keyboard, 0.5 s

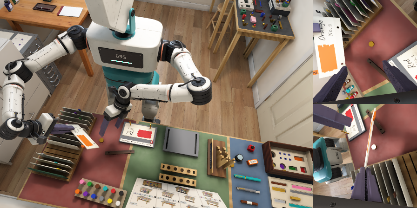R -367 839 364, 43 82 37, -53 56 -63, 2. L -185 861 376, -37 87 -32, 59 49 65, 93. Base. Camera 1032, 5 85 53, 100 -5 0

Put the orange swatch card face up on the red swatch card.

R> d58 w16 i12 e12 l8 x2 L> a48 r22 s17 k9 e11 j6
